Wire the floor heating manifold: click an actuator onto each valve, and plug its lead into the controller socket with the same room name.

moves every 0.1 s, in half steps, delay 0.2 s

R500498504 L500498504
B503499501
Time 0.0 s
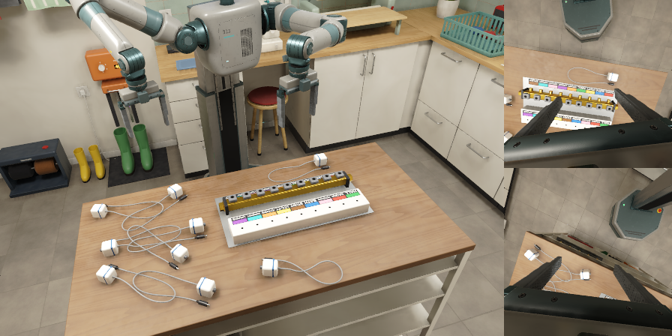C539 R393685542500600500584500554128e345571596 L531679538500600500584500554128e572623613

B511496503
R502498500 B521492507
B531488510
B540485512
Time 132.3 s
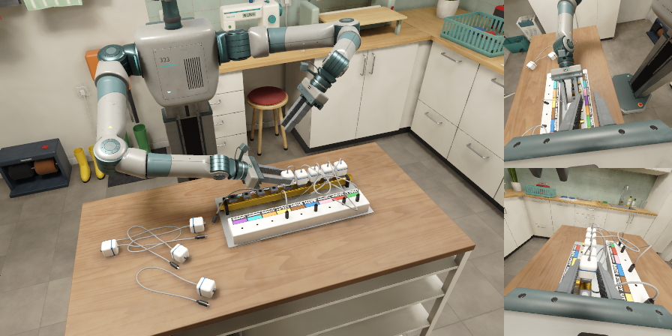C539 R521718505588541525527501404039e379670485 L518678525438577484475500597029e585628617

R498534506500500506500
R497540510499500510500
R497546510
R497546512501498512500
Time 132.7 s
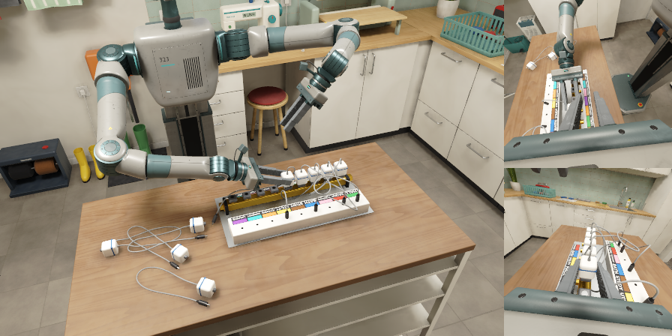C539 R521719505588540524526500403039e379672485 L518678525438577484475500597029e585628617

R497536510
R497524508499498508500
R498510506500498504500
R498500504500498502500
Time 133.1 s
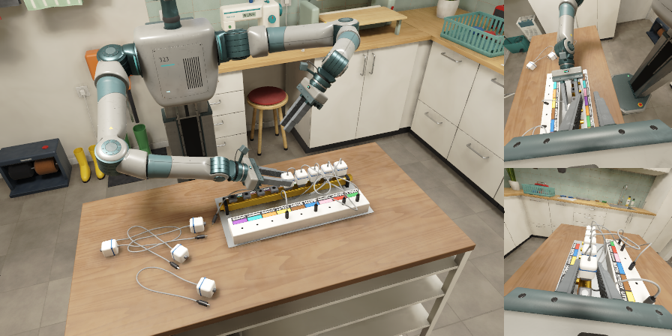C539 R521720505588541524526501403039e379672485 L518678525438577484475500597029e585628617

R498494504500498500500
R498492504
R498492504500500500500
hold
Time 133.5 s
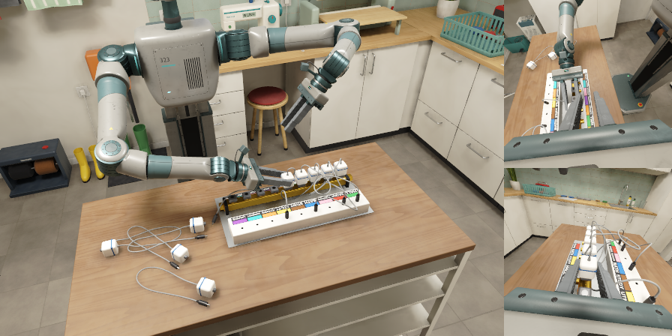C539 R521720505588541524526501404039e379672485 L519678524438576484475500597029e585629617

hold
hold
R498492504500500500514
hold
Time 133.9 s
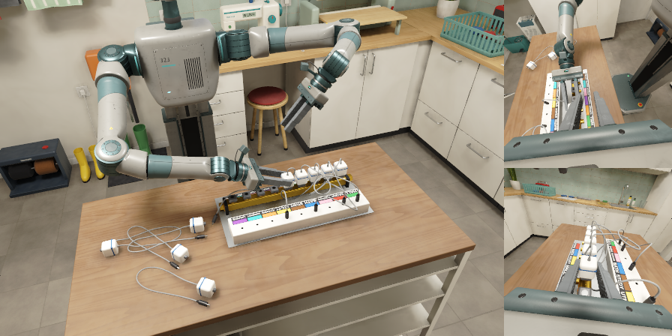C539 R521720505588542524526501404039e379672485 L518678525438577484475500597029e585629617

R496498504500500500500
hold
R494498502 L496500500
R482492499 L486504495500498496500
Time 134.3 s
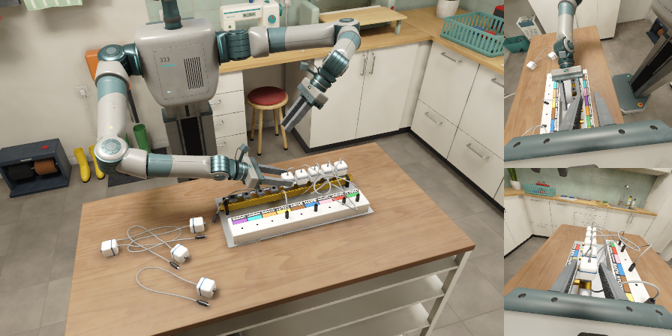C539 R521719505588541524526501404053e379671485 L518678525438577484475500597029e585628617

R466484494 L475512486500496494500
R435470485 L450526470501492486500e499482452
R405458475 L429542457501488480500e495478421
R380458462500500504500 L406554443500484474500e488468389
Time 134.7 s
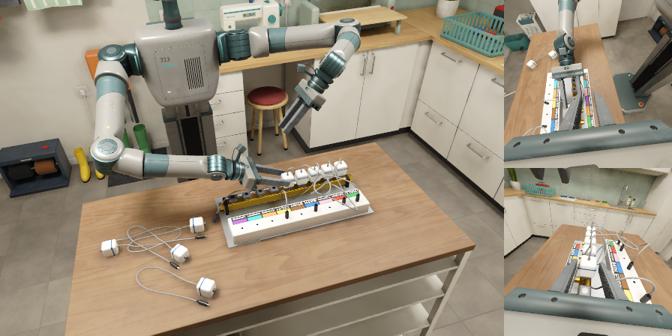C539 R517718504588541524526501404053e376670484 L516680523440578483473501596029e585628615

R367472451497502510500 L394562437498482472500e477464364
R366498439497502520500 L390564432496480472500
R368520431494504526467 L390564432496480472500
R371536427494504530500 L390564432496480472500
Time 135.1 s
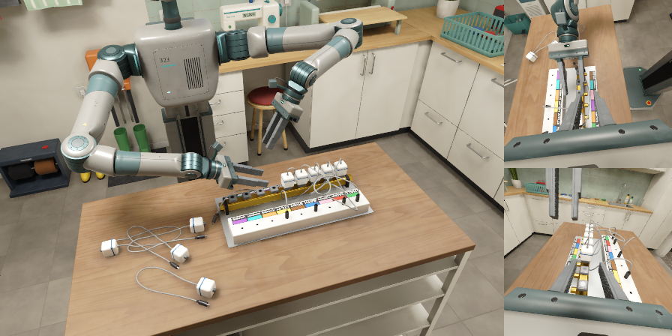C539 R496712496586545523525500403053e357664481 L500690512455587478465505593029e583623597

R371540423494504530500e425464505 L390566432494480472500
R371540421494504530500 L389566430492478471500
R371538421494504530500 L389568430492478471500e364510314
R371540423494506532500 L390570432492478471500
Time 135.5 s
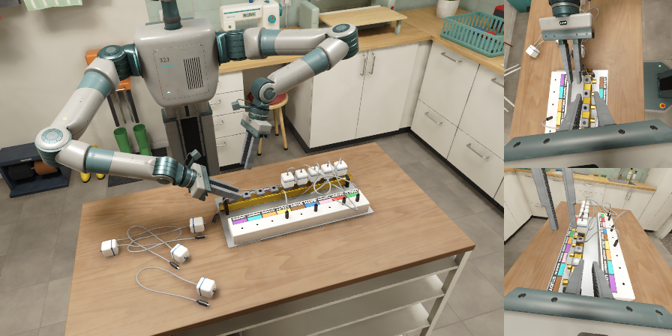C539 R473718482578560519522501403020e341657482 L480702500474592472455515588029e570618565

R373538423492506532500 L396574435490478471500
R379536426492506530500 L410578444490478473500
R390532434492506526500 L425576453490480475500e357554400
R417524450495504520500 L452562471491486481500e392542434
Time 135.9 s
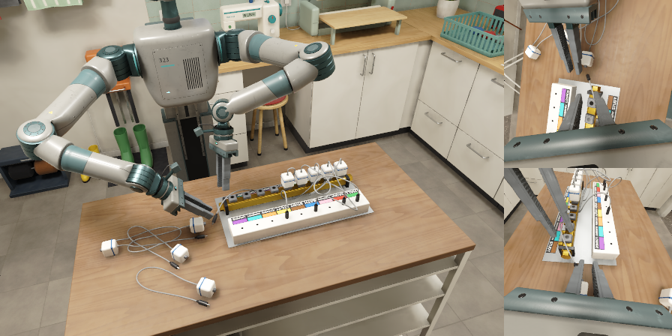C539 R450726467566574513518501402020e329651484 L461716487495594465448527581029e544621533

R446516468497502514500 L475546484493492487500e434532463
R475508486497502508500 L492526495496496494500e467526484
Le490516495
R500498502e506494496
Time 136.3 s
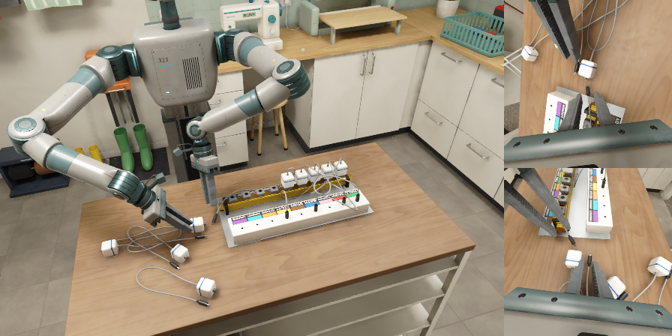C539 R435730458557581510516500401020e323648485 L452727482509592461445537575029e523629519

R500498502500500502500e508496497 L502498502
hold
hold
hold
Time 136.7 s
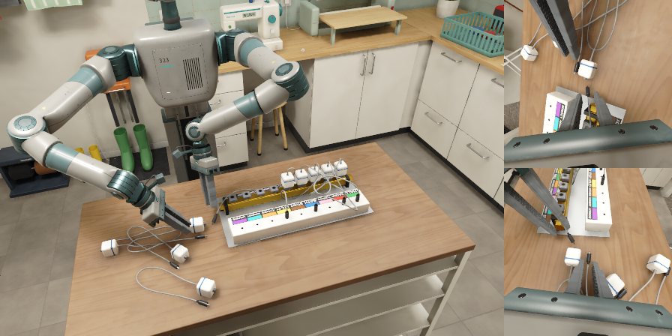C539 R434730458556582509516500401020e323647485 L452728482509592461445537575029e522630518

hold
R504498504 L504498502
R506498504 L506498504
hold
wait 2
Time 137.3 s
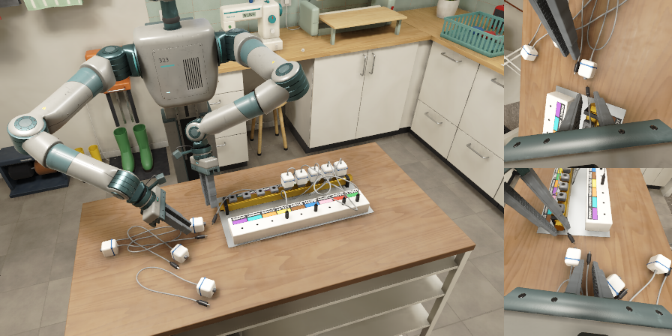C539 R435730458556582509516500401020e323647485 L452728482509592461445537575029e522630519

hold
L502508498
L503520492
L505534486
L505540482
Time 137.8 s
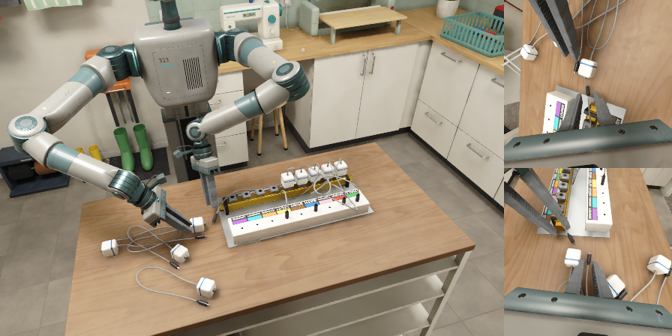C539 R435730458556582509516500401020e323647485 L452728482509592461445537575029e523631519

L505538484
L503530490
L502516494
hold
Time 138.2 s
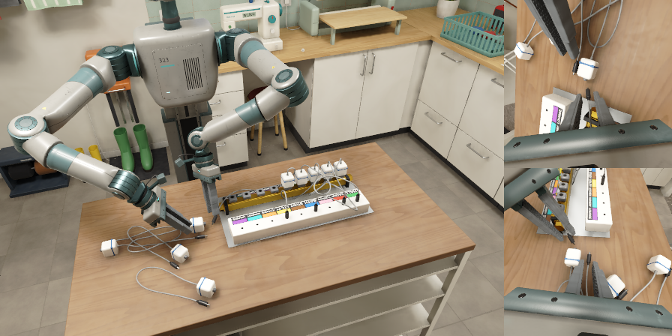C539 R435730458556582509516500401020e323647485 L453735479509592462445537575029e522636518

hold
hold
L500506500
L500512498
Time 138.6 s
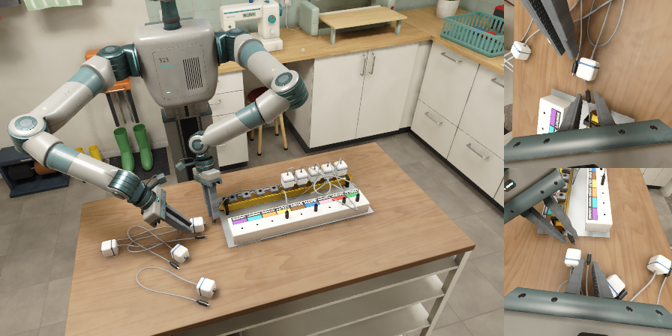C539 R435730458556582509516500401020e323647485 L453737478509592461445537575029e522638518

L502512498
L502504500500500498500
hold
hold
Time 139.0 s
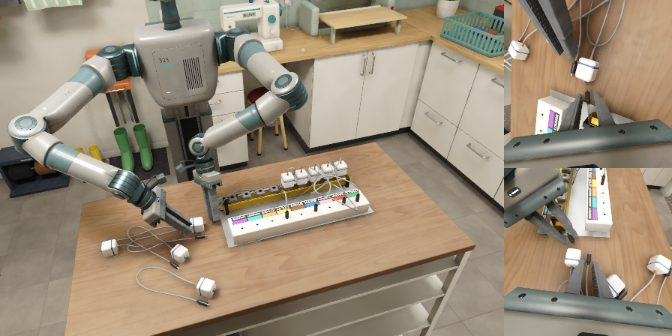C539 R435730458556582509516500401020e323647485 L453739477509592461445537575029e521639518

hold
L502498502500500502471
hold
hold
hold
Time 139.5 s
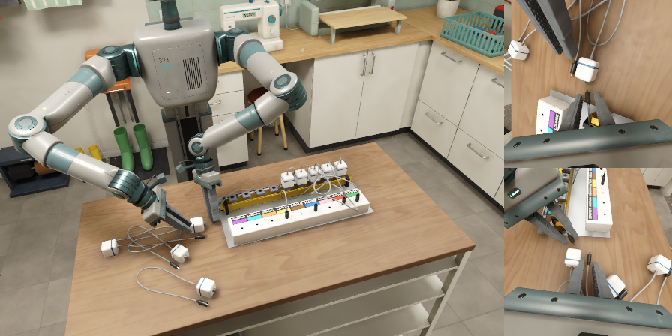C539 R435730458556582509516500401020e323647485 L453739477510592462445537575029e521639518

hold
hold
hold
hold
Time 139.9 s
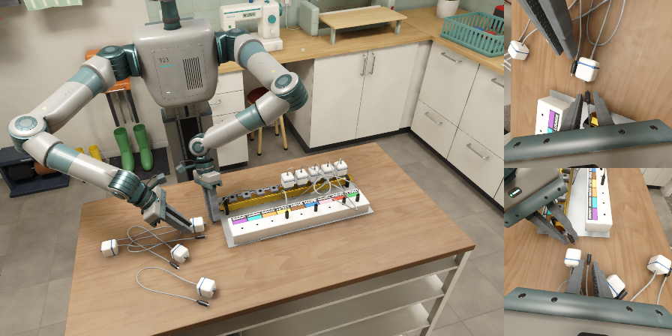C539 R435730458556582509516500401020e323647485 L453739477509592462445537575012e521639518

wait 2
L500484502e496484498
L502466504
L506432506502496502500
L513406513503488508500
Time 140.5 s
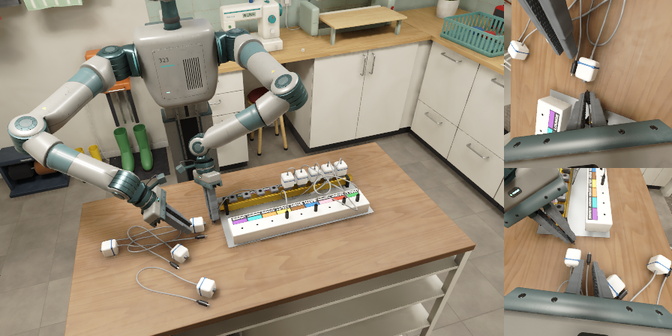C539 R435730458556582509516500401020e323647485 L453739477509592462445537575012e521639518

L534392532507476519500
L560396556510466527500e600442561
L583410576512460529500e623450583
L594424587514458529500e629462599
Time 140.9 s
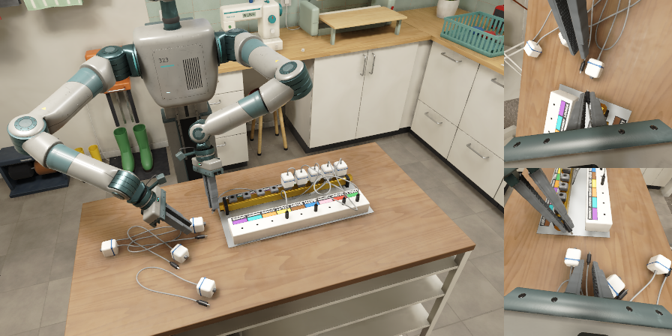C539 R435730458556582509516500401020e323647485 L455724479507593464438533571012e527629521

L598434593516456529500e629478613
L600438595518456527500e624480625
L602442595518456527500e615486636
L604442593520456525500e606488646
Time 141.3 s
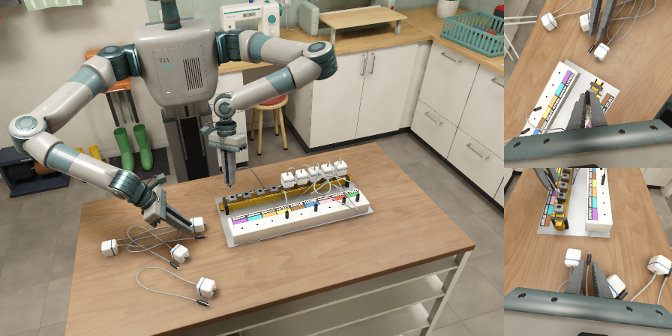C539 R435730458556582509516500401020e323647485 L471709493498596472417514555012e550621538

L608440586520456525500e596494655
R500498502 L613438576522454524500e580498654
L620438558524454524500e564504647
L626438537527454522500e547504628
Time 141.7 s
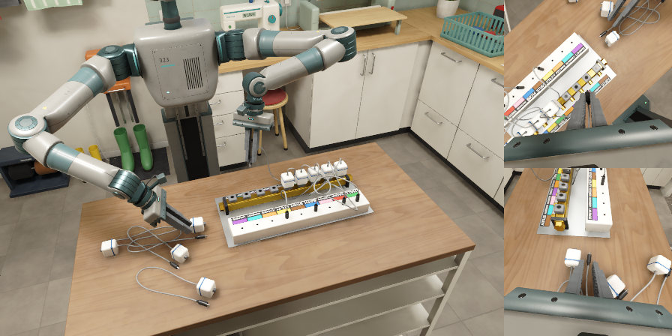C539 R435730458556582509516500401020e323647485 L490699509488597481405494530012e570618565

L628440503527452522500e528500590
L624446472529452520500e511500541
L609456431531450518500e493492479
L587472398533450518500
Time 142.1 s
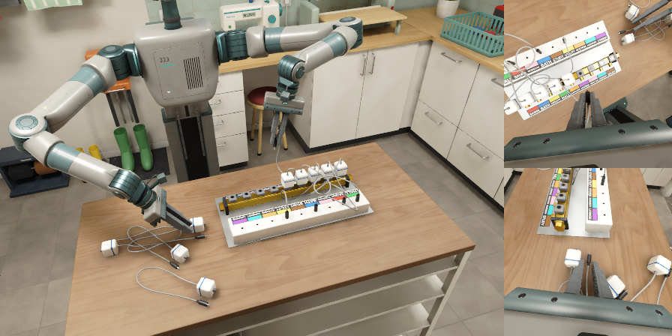C539 R435730458556582509516500401020e323647485 L512687517478597491403478500012e580619589

L557488372533452514500
L532504360533452512500
L504524360533452510500
L479546368535450510500
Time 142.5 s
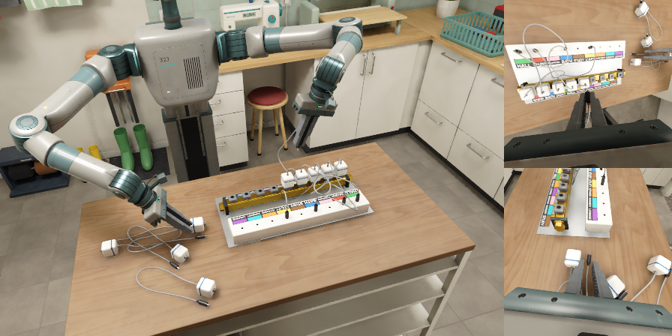C539 R435730458556582509516500401020e324647485 L529681501466594502411469465012e578618581

L452570388537452511500
L430588411539452509500
L414600434538456507500
L407604452536460506500e414568406
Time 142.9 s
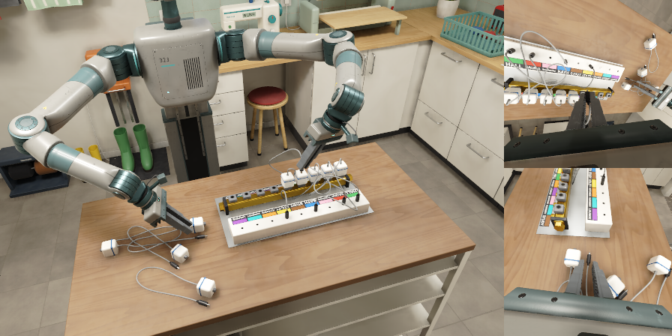C539 R435730458556582509516500401020e323647485 L527688477457589512429475435012e564622554

L410602466534464504500
L422594475528470504500
L445580482520480501500
L468568492510488501500
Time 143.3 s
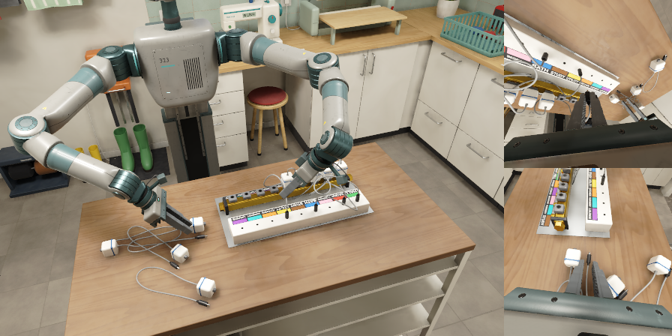C539 R435730458556582509516500401020e323647485 L512706466449583521449490415012e550633537

L488554497504494500500
L498542502
L500524504
hold
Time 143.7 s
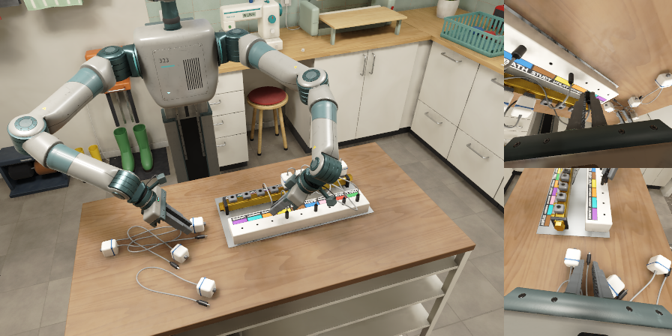C539 R435730458556582509516500401020e323647485 L504720463446581524458498409012e542642531

hold
hold
hold
hold
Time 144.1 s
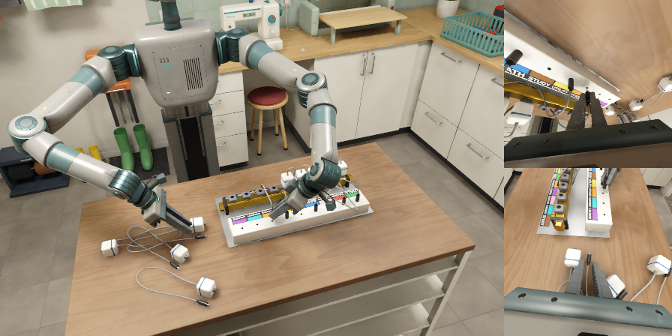C539 R435730458556582509516500401020e323647485 L504723464446581524458498409012e541644530

hold
L496496504
hold
hold
L500498502
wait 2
L498504504502500500500
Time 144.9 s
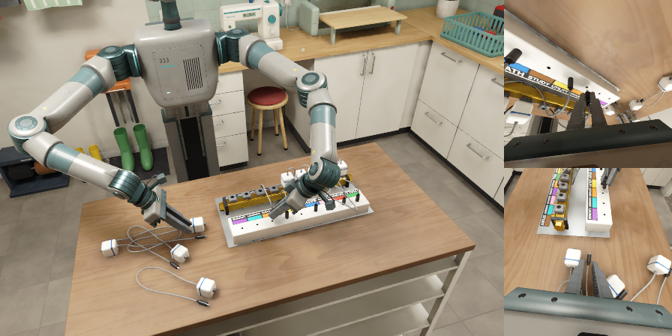C539 R435730458556582509516500401020e323647485 L504723464446581524458498409012e541644530

L498510504
L498512504
L500514504
L502518504500500498500
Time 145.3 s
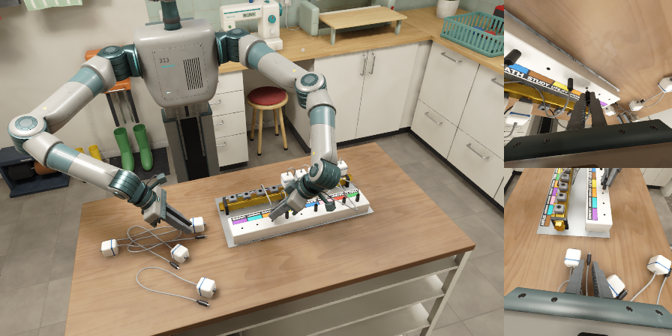C539 R435730458556582509516500401020e323647485 L504724463446580524458499409012e540645530

L500524506
L499530508500500496500
L499534508498500494500
L501534508
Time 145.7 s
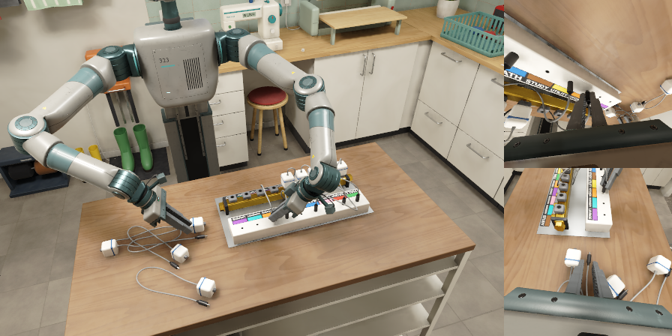C539 R435730458556582509516500401020e323647485 L504726464446580525458499409012e539647529

L501524508
L502516506
L500508504500500498500
L500502504
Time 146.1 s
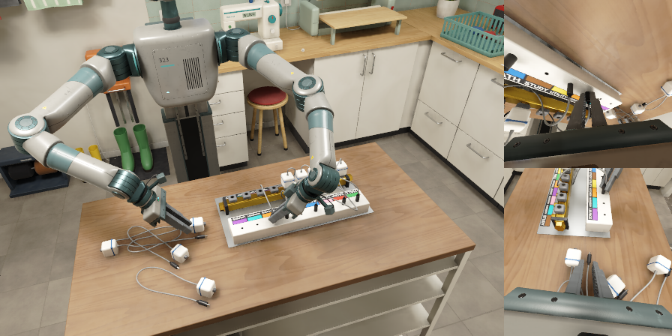C539 R435730458556582509516500401020e323648485 L504727464446581524458499409012e539648529

L500496502500500500500
hold
hold
hold
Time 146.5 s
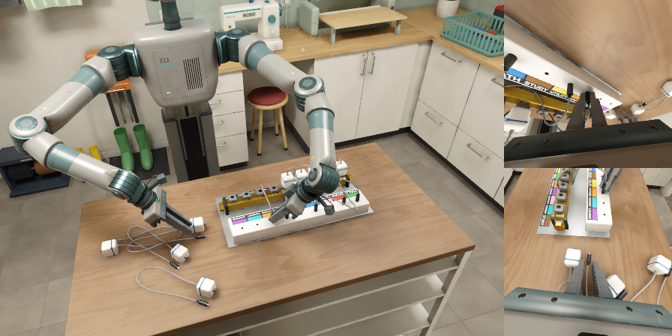C539 R435730458556582509516500401020e323648485 L504727464446581524458499409012e539647529

R506510502
R514522501
R524538504498500498500
R532544504
R530544506
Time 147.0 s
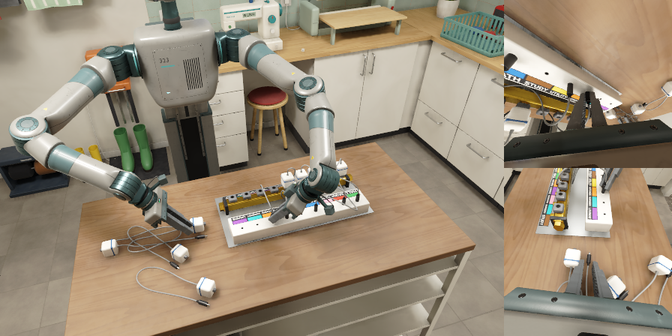C539 R436732458556582509516500401020e324649485 L504727464446581524458499409012e540647529

R524534506500500500500
R514520503
L500496502500500500500
R502500502
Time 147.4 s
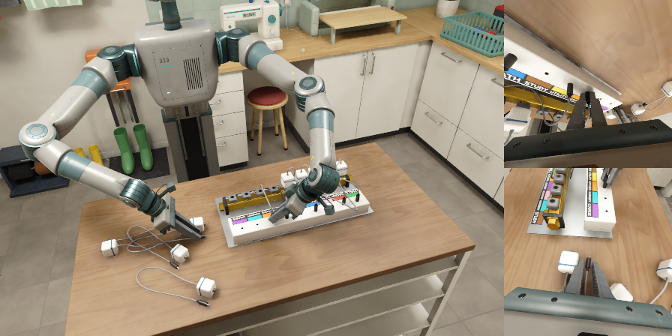C539 R441740459557582509516500401020e330654484 L504727464446581524458499409012e540647529

hold
R500498504500500500480
R500496502
hold
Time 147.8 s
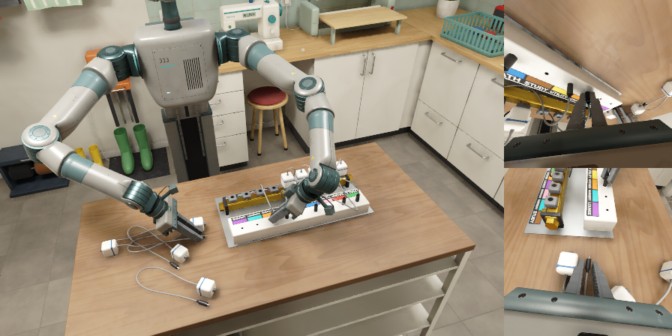C539 R442741459557582509516500401020e331655484 L504727464446581525458500409012e539647529

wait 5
R498498502
hold
hold
hold
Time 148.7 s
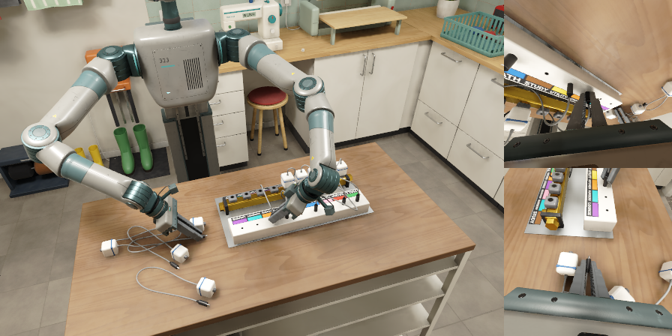C539 R442741459557582509516500401011e331654484 L504727464446581525458500409012e539647529

R498486502 L500496502500500500514
R498468502 L502494502
R493444491500506500500 L506486500
R483426479500516500500e482452499 L514474497
R469412456500532502500 L529448490498500500500
